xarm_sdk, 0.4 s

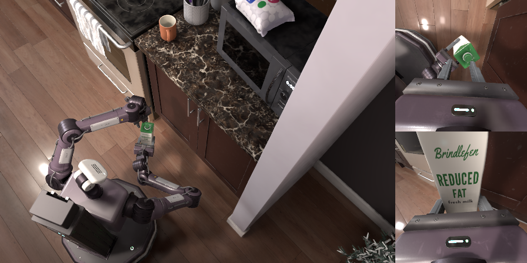R 513 -21 371, 92 25 -30, 24 -97 -7, 67. L 509 -14 562, 0 0 -100, 88 -47 0, 42. Camera -225 -568 2241, 42 14 -90, 36 -93 3
right.set_servo_cartesian([513.3, -20.8, 370.8, -167.7, -72.1, 2.0])
right.set_gripper_position(517)
left.set_servo_cartesian([509.1, -14.0, 561.5, -180.0, 0.0, 62.0])
left.set_gripper_position(328)

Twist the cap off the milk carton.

right.set_servo_cartesian([511.9, -15.4, 388.8, -179.3, -76.0, 13.3])
right.set_gripper_position(503)
left.set_servo_cartesian([508.8, -14.2, 561.6, -179.9, -0.1, 62.0])
